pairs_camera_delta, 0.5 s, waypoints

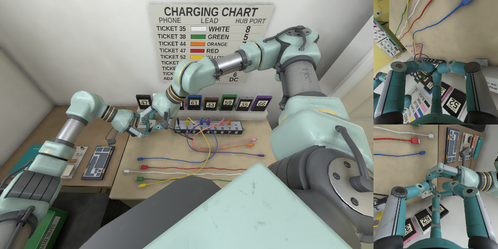R -133 -11 544, -61 50 61, -68 -73 -8, 33, tips 0 -24 147, 21 12 146, -21 12 147. L -161 34 615, 73 44 51, -68 48 56, 6, tips 0 12 131, 13 -6 132, -7 -1 132. Base. Head -33 50. Camera 597, 0 -64 -77

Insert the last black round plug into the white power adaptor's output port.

R: position x=-18 y=-1 z=-1 rotation rx=+0.3 ry=+0.1 rz=+0.7 grip=+1 thumb thumb_x=+0 thumb_y=+0 thumb_z=+0 index index_x=+0 index_y=+0 index_z=+0 middle middle_x=+0 middle_y=+0 middle_z=+0 | L: position x=-9 y=-11 z=-3 rotation rx=+0.7 ry=+4.3 rz=-2.3 grip=-6 thumb thumb_x=+0 thumb_y=+0 thumb_z=+0 index index_x=-6 index_y=+2 index_z=-3 middle middle_x=+6 middle_y=+0 middle_z=-3 | base forward=+0 left=+0 turn_left=+0.0 | head pan=+0.1 tilt=+0.0
